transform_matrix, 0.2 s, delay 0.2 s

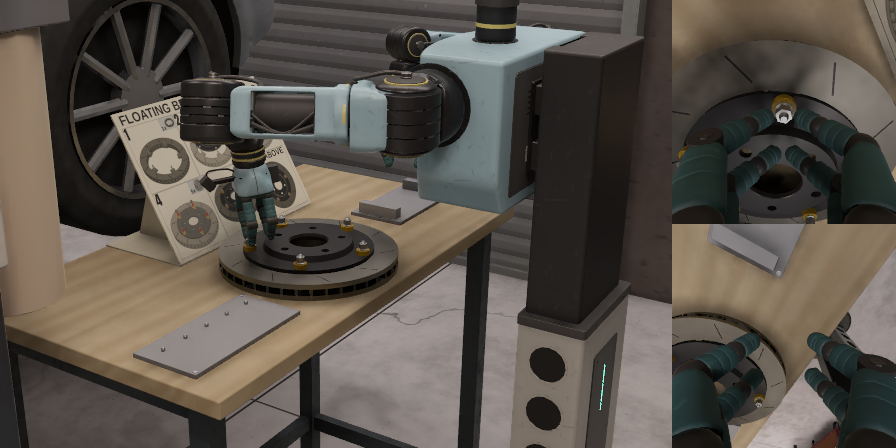R 331 -225 1007, -4 10 -99, -89 -45 -1, 39, tips 19 -28 131, 19 28 131, -19 27 131, -19 -28 131. L 465 64 917, -7 -8 -99, 78 -63 0, 16, tips 19 16 130, 19 -16 131, -19 -10 128, -19 9 128. Base. Camera -565 1375 1546, 52 -78 -35, -84 -55 0
right matrix: 0.446 -0.894 -0.038 0.331 -0.889 -0.447 0.095 -0.225 -0.102 -0.009 -0.995 1.007; gripper: 0.039; thumb: 0.019 -0.028 0.131; index: 0.019 0.028 0.131; middle: -0.019 0.027 0.131; ring: -0.019 -0.028 0.131
left matrix: 0.625 0.778 -0.068 0.465 0.773 -0.629 -0.080 0.064 -0.105 -0.002 -0.994 0.917; gripper: 0.016; thumb: 0.019 0.016 0.130; index: 0.019 -0.016 0.131; middle: -0.019 -0.010 0.128; ring: -0.019 0.009 0.128
base: 0.000 0.000 0.000

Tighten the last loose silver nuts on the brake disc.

right gripper: 0.040; middle: -0.019 0.028 0.131
left matrix: 0.370 0.928 -0.042 0.464 0.923 -0.372 -0.096 0.122 -0.105 -0.003 -0.995 0.979; gripper: 0.040; thumb: 0.018 0.028 0.131; index: 0.019 -0.028 0.131; middle: -0.019 -0.027 0.131; ring: -0.019 0.028 0.131
